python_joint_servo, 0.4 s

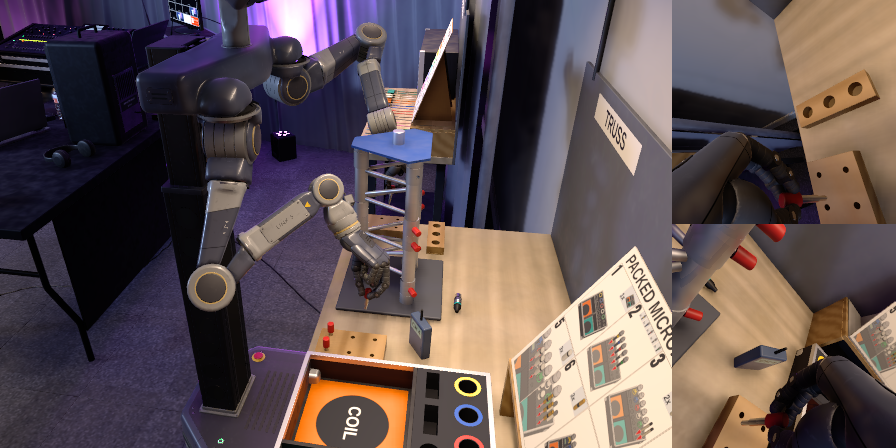R joints 85 34 -105 130 3 -97 32, 368 -248 151, -9 -24 -97, 99 -11 -6, 6, tips 15 37 124, 24 61 125, 7 57 125, -10 41 57, -21 41 52. L joints 47 100 -119 118 64 -80 96, 372 259 160, -36 18 -92, -86 -44 25, 7, tips 15 -35 124, 24 -57 125, 6 -58 126, -10 -41 57, -22 -41 52. Torso joints 609. Base. Camera 497 -1200 861, -17 85 -49, 98 19 -2
right.servo_j([1.485, 0.587, -1.841, 2.265, 0.056, -1.695, 0.552])
right.gripper.move(0.006)
right.move_thumb(0.015, 0.037, 0.124)
right.move_index(0.024, 0.061, 0.125)
right.move_middle(0.007, 0.057, 0.125)
right.move_ring(-0.010, 0.041, 0.057)
right.move_little(-0.021, 0.041, 0.052)
left.servo_j([0.813, 1.748, -2.070, 2.054, 1.120, -1.392, 1.670])
left.gripper.move(0.007)
left.move_thumb(0.015, -0.035, 0.124)
left.move_index(0.024, -0.057, 0.125)
left.move_middle(0.006, -0.058, 0.126)
left.move_ring(-0.010, -0.041, 0.057)
left.move_little(-0.022, -0.041, 0.052)
torso.move(0.609)
base.move(0.000, 0.000, 0.000)

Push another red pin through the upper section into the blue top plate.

right.servo_j([1.388, 0.618, -1.408, 2.233, 0.550, -1.648, 0.387])
right.gripper.move(0.000)
right.move_thumb(0.016, 0.047, 0.121)
right.move_index(0.023, 0.054, 0.124)
right.move_middle(0.006, 0.052, 0.123)
right.move_ring(-0.010, 0.043, 0.056)
left.servo_j([0.982, 1.701, -1.755, 1.913, 1.431, -1.375, 1.267])
left.gripper.move(0.000)
left.move_thumb(0.016, -0.047, 0.120)
left.move_index(0.023, -0.052, 0.124)
left.move_middle(0.006, -0.052, 0.123)
left.move_ring(-0.010, -0.042, 0.056)
left.move_little(-0.022, -0.042, 0.051)
